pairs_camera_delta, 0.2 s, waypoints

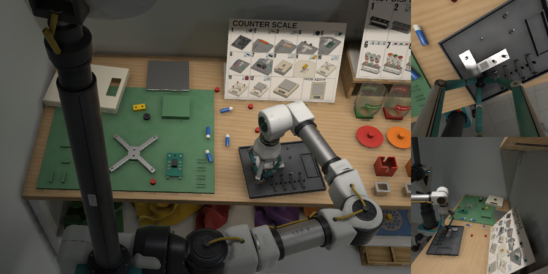R 179 126 1579, -5 59 80, 65 63 -43, 17, tips 0 -14 198, 13 9 199, -13 7 199. Base. Camera 2161, 5 -59 -81

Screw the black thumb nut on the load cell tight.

position x=+1 y=+0 z=+0 rotation rx=-1.2 ry=+21.1 rz=+29.2 grip=+29 thumb thumb_x=+0 thumb_y=+34 thumb_z=-16 index index_x=-42 index_y=-28 index_z=-25 middle middle_x=+43 middle_y=-22 middle_z=-25 | base forward=+0 left=+0 turn_left=+0.0
